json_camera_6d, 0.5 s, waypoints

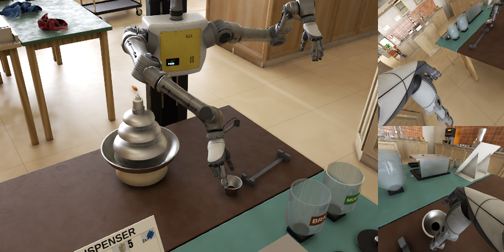R 152 190 1443, 42 83 37, -33 52 -79, 69, tips 9 -7 134, 16 110 135, 7 47 80, -11 43 71. L 587 -358 1905, -2 84 55, -35 -52 78, 104, tips 9 10 133, 25 -112 135, 7 -113 135, -11 -113 131. Base. Camera 1022, 2 -84 -55
{"right": {"position": [0.152, 0.190, 1.443], "rotation": [0.844, -0.207, -0.494, -0.334, 0.517, -0.788], "gripper": 0.069, "thumb": [0.009, -0.007, 0.134], "index": [0.016, 0.110, 0.135], "middle": [0.007, 0.047, 0.080], "ring": [-0.011, 0.043, 0.071]}, "left": {"position": [0.587, -0.358, 1.905], "rotation": [-0.937, 0.172, -0.303, -0.348, -0.520, 0.780], "gripper": 0.104, "thumb": [0.009, 0.010, 0.133], "index": [0.025, -0.112, 0.135], "middle": [0.007, -0.113, 0.135], "ring": [-0.011, -0.113, 0.131]}, "base": [0.000, 0.000, 0.000]}

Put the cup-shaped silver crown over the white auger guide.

{"right": {"position": [0.160, 0.213, 1.455], "rotation": [0.844, -0.207, -0.494, -0.335, 0.516, -0.788], "gripper": 0.044, "thumb": [0.012, 0.007, 0.134], "index": [0.016, 0.090, 0.136], "middle": [0.007, 0.047, 0.080], "ring": [-0.011, 0.044, 0.071]}, "left": {"position": [0.588, -0.357, 1.905], "rotation": [-0.937, 0.173, -0.303, -0.348, -0.519, 0.781], "gripper": 0.104, "thumb": [0.009, 0.010, 0.133], "index": [0.025, -0.112, 0.135], "middle": [0.007, -0.113, 0.135], "ring": [-0.011, -0.113, 0.131]}, "base": [0.000, 0.000, 0.000]}
